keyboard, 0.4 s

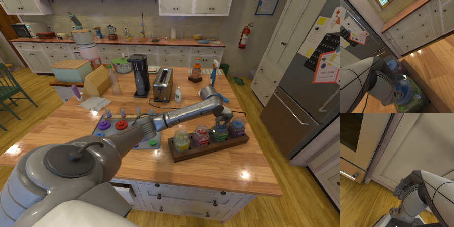R 218 1128 -328, 0 100 1, -23 0 -97, 30, tips 15 28 134, 25 74 135, 6 74 135, -11 74 131. L 292 544 535, 0 100 0, -98 0 -20, 3, tips 16 -37 134, 17 -63 135, 7 -48 68, -11 -47 60. Base. Head 35 40. Camera 1600, 0 65 76, 100 0 0

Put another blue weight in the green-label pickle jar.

R> x1 L> z2 thumb 1 14 4 index -2 -14 5
